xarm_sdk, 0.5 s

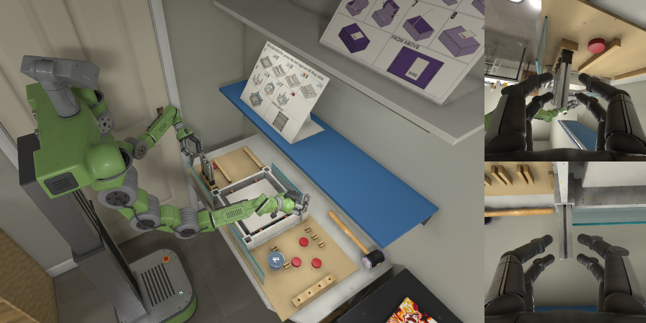R 761 -334 168, 87 0 -50, 0 100 0, 37, tips 18 -26 146, 18 27 146, -18 27 146, -18 -27 147. L 494 250 146, 15 -76 -64, 96 27 -9, 39, tips 18 28 146, 18 -27 146, -18 -27 146, -18 28 146. Base. Camera 113 -908 1240, 36 61 -70, 86 -51 0
right.set_servo_cartesian([761.3, -334.4, 168.4, 179.5, 60.2, 179.5])
right.set_gripper_position(252)
right.move_thumb(18.4, -26.5, 146.0)
right.move_index(18.4, 26.8, 146.3)
right.move_middle(-18.4, 27.1, 146.2)
right.move_ring(-18.4, -26.7, 146.6)
left.set_servo_cartesian([493.8, 250.4, 146.0, -171.6, 49.9, 112.0])
left.set_gripper_position(262)
left.move_thumb(18.3, 27.7, 146.4)
left.move_index(18.4, -27.1, 146.3)
left.move_middle(-18.4, -27.1, 146.5)
left.move_ring(-18.4, 27.5, 146.4)
base.move(0.0, 0.0, 0.0)

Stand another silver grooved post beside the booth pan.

right.set_servo_cartesian([761.7, -334.2, 168.3, 179.5, 60.2, 179.5])
right.set_gripper_position(253)
right.move_thumb(18.4, -27.0, 146.0)
right.move_index(18.4, 26.9, 146.3)
right.move_middle(-18.4, 26.4, 146.1)
right.move_ring(-18.4, -26.8, 146.5)
left.set_servo_cartesian([506.3, 226.2, 147.2, -179.5, 60.3, 90.9])
left.set_gripper_position(269)
left.move_thumb(18.3, 28.2, 146.5)
left.move_index(18.4, -28.4, 146.6)
left.move_middle(-18.4, -27.7, 146.4)
left.move_ring(-18.4, 28.3, 146.5)
base.move(-0.2, 0.1, 0.0)
